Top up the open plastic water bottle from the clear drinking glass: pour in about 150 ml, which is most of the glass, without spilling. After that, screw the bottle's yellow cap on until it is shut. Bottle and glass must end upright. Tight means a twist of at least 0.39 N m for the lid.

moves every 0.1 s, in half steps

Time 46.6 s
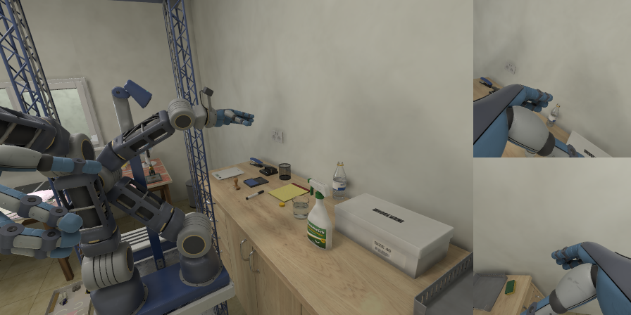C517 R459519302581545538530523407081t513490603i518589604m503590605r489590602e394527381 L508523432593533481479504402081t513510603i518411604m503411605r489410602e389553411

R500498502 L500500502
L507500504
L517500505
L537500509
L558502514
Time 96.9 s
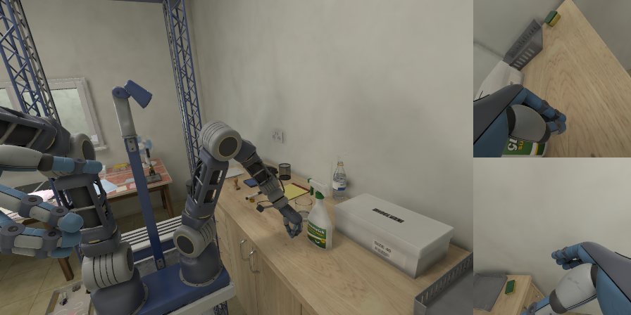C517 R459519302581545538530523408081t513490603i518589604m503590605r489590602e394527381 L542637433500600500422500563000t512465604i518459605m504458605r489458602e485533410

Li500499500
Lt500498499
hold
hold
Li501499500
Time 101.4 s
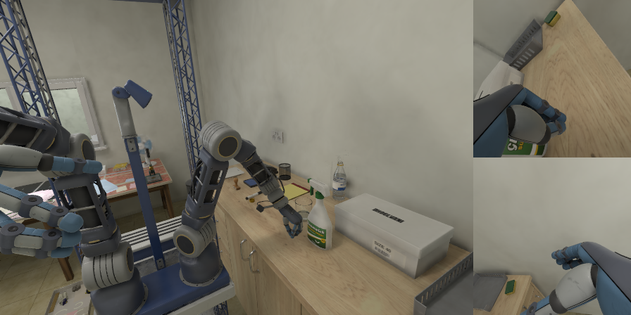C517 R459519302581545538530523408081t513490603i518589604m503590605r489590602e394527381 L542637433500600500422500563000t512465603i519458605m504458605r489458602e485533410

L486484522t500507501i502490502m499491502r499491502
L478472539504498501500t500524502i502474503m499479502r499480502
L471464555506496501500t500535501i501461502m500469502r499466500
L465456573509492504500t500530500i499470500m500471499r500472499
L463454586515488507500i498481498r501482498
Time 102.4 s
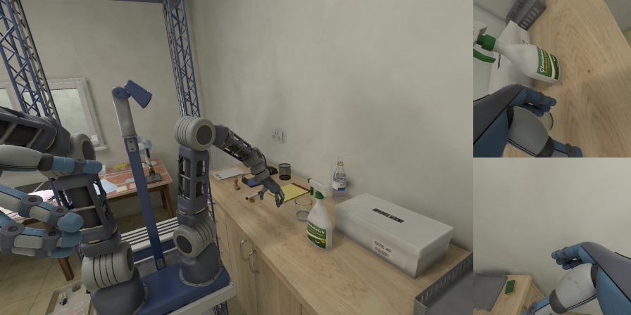C517 R459519302581545538530523408081t513490603i518589604m503590605r489590602e394527381 L526618472489596525413478545066t512501604i518422607m503422605r490421602e465527421

L469466598525484509500i500497498
L466468599525484509500i500497498
L466468599525482509500i500497498
L466468599525482509500i500497498
L466470599525484507500i500497498
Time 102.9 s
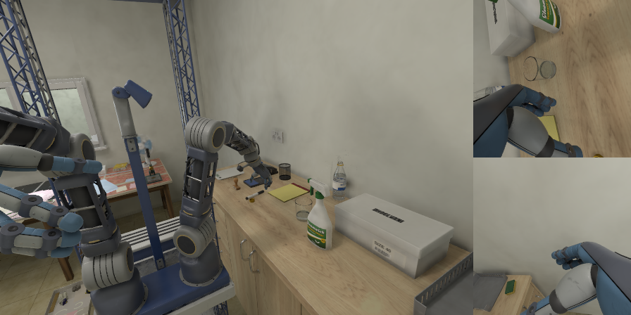C517 R459519302581545538530523408081t513490603i518589604m503590605r489590602e394527381 L516609499476587544410463524066t512500604i518422607m503422605r490421602e475529419

L466470599527484507500i500496498e542512514
L467468597527484509500i500496498e543514521
L465468597525484509500i500496498
L463468595523484507500i500496498
L466472581521486506500i500496498
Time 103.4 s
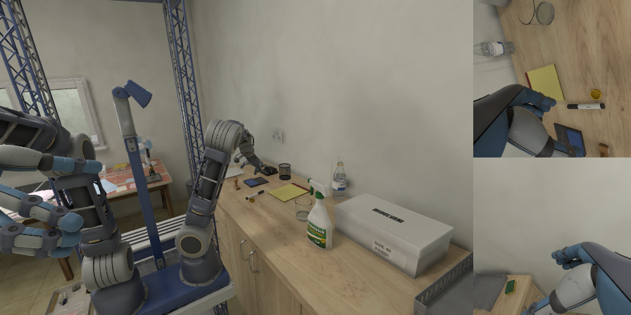C517 R459519302581545538530523408081t513490603i518589604m503590605r489590602e394527381 L507600526462572558412453500066t512500604i517422607m503422605r490421602e488534425

L472476568517490505500i500496498
L481484547513492505500i501497498
L486490528i501497498
L493494513504498501500i501497498
Li500496498
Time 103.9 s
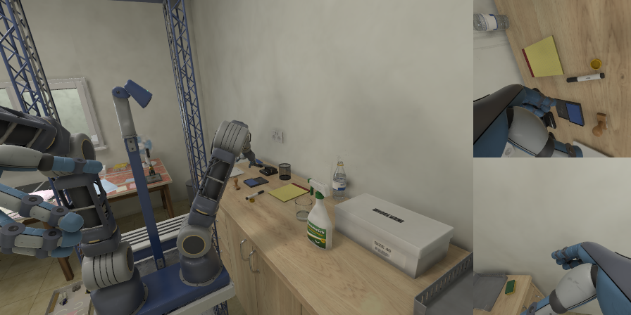C517 R459519302581545538530523408081t513490603i518589604m503590605r489590602e394527381 L502596538456564562414451489066t512500604i518422607m503422605r490421602e493536429

Li500496498
Li500496498
Li500497498
Li500497498
Li500497498
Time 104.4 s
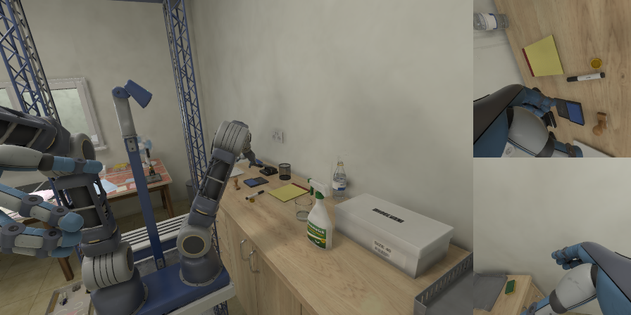C517 R459519302581545538530523408081t513490603i518589604m503590605r489590602e394527381 L502596538455564562414451489066t512500604i518422607m503422605r490421602e493536429

Li500496498
Li500496498
Li500496498
Li500496498
Li500496498
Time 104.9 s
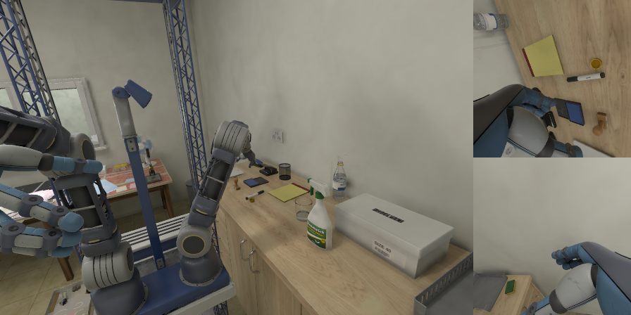C517 R459519302581545538530523408081t513490603i518589604m503590605r489590602e394527381 L502596538455564562414451489066t512500604i517422607m503422605r490421602e493536429

Li500496498
Li501497498
Li501497498
Li501497498
Li500496498
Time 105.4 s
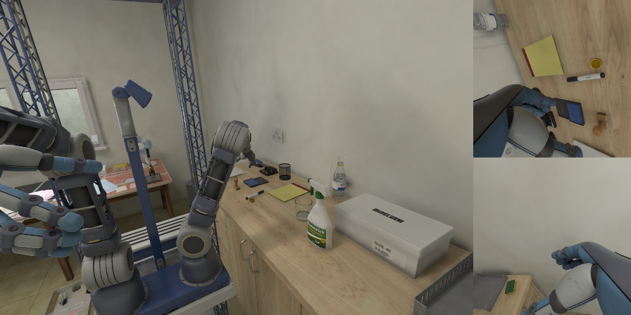C517 R459519302581545538530523408081t513490603i518589604m503590605r489590602e394527381 L502596538455564562414451489066t512500604i518422607m503422605r490421602e493536429

Li500496498
Li500496498
Li500496498
Li500497498
Li500497498
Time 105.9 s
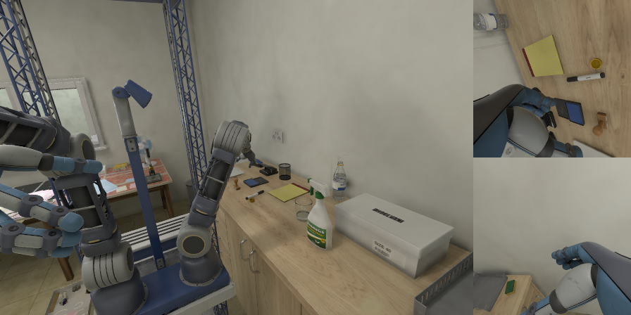C517 R459519302581545538530523408081t513490603i518589604m503590605r489590602e394527381 L502596538455564562414451489066t512500604i517422607m503422605r490421602e493536429

Li500497498
Li500496498
Li500496498
Li500496498
Li500496498
